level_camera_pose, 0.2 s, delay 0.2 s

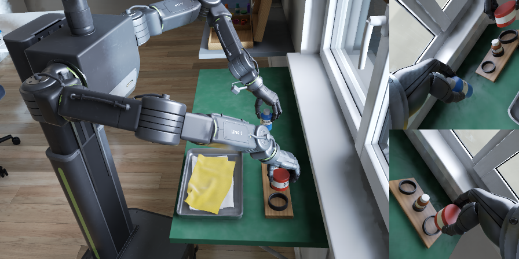R 190 766 751, 0 100 0, 97 0 25, 43, tips 12 6 105, 17 62 105, 3 62 105, -10 56 102, -23 57 92. L 187 739 1012, 0 100 0, -90 0 45, 33, tips 13 -14 105, 18 -60 106, 4 -61 105, -10 -54 102, -23 -56 92. Base. Camera 901, -5 61 79, 100 9 0
R548691438500600500597500525043t500500500i500500500m500500500r500500500l500500500 L547685503500600500410500545033t500500500i500500500m500500500r500500500l500500500 B500500500

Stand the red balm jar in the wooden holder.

R548704437500600500599500512029t501518498i500488498m500493498 L547685503500600500410500544019t502481496i499511498m500506498
